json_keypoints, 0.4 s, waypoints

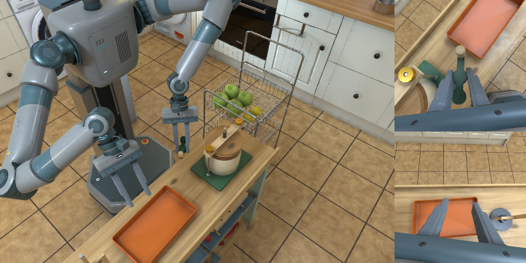R 615 -346 279, 54 -10 -84, -19 -98 0, 50. L 545 -72 187, 31 -30 -90, -71 -71 -1, 27. Base. Camera 1048 -582 1090, -43 51 -75, 77 64 0
{"right": {"points": [550.9, -333.9, 379.3, 622.1, -311.8, 279.0, 608.7, -380.7, 278.8]}, "left": {"points": [507.2, -35.6, 295.3, 528.2, -88.3, 187.1, 561.1, -55.3, 187.4]}, "base": [0.0, 0.0, 0.000]}

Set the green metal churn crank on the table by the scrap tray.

{"right": {"points": [550.8, -335.1, 379.2, 622.0, -312.9, 278.8, 608.7, -381.8, 278.6]}, "left": {"points": [475.7, -80.8, 186.9, 524.0, -114.3, 81.8, 532.7, -96.2, 81.9]}, "base": [0.1, -0.2, 0.000]}
